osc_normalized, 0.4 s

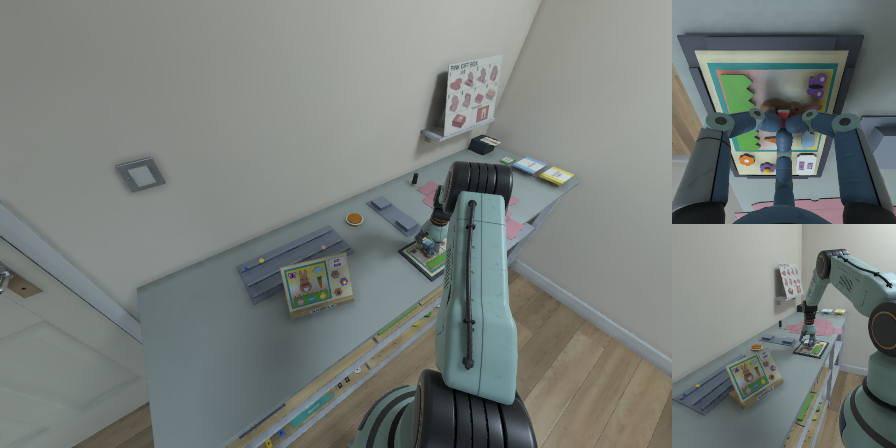R 371 -496 29, -1 0 -100, 87 -50 0, 5, tips 0 -12 133, 9 6 133, -8 5 133. Base. Camera 38 164 769, 60 -41 -68, -56 -83 0

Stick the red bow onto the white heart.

[0.001, 0.001, -0.046, 0.006, 0.001, 0.004, 1.00, 0.000, 0.000, 0.000, 0.000, 0.000, 0.000, 0.000, 0.000, 0.000, 0.000, 0.000, 0.000]
